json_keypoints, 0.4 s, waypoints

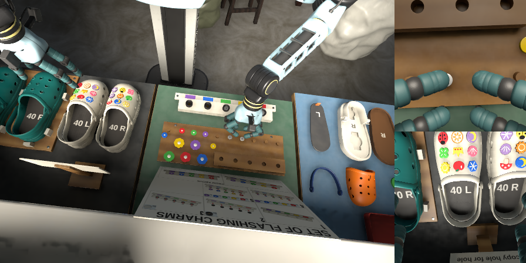R 466 -210 239, 0 0 -100, 0 100 0, 112, tips 19 -66 131, 19 66 131, -19 66 131, -19 -66 131. L 466 342 46, 38 0 -93, 0 -100 0, 17, tips 19 17 109, 19 -16 109, -19 -17 109, -19 17 109. Base. Camera 735 189 710, -36 1 -93, -15 99 6
{"right": {"points": [465.9, -210.1, 359.5, 465.7, -276.1, 239.5, 465.7, -144.4, 239.4], "thumb": [18.6, -65.9, 131.2], "index": [18.6, 65.7, 131.2], "middle": [-18.6, 65.7, 131.2], "ring": [-18.6, -65.7, 131.2]}, "left": {"points": [420.4, 341.9, 157.2, 465.9, 323.2, 46.3, 465.9, 360.1, 46.2], "thumb": [18.6, 16.7, 109.3], "index": [18.6, -16.4, 109.3], "middle": [-18.6, -16.6, 109.5], "ring": [-18.6, 16.6, 109.2]}, "base": [0.0, 0.0, 0.000]}

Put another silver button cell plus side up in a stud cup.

{"right": {"points": [465.3, -210.4, 359.7, 465.2, -276.2, 239.7, 465.2, -144.5, 239.7]}, "left": {"points": [451.1, 357.6, 138.5, 492.4, 341.6, 25.5, 490.8, 378.5, 25.7], "thumb": [18.6, 16.2, 109.4], "index": [18.6, -16.4, 109.5], "middle": [-18.6, -16.6, 109.4], "ring": [-18.6, 15.9, 109.4]}, "base": [-0.1, -0.1, 0.000]}
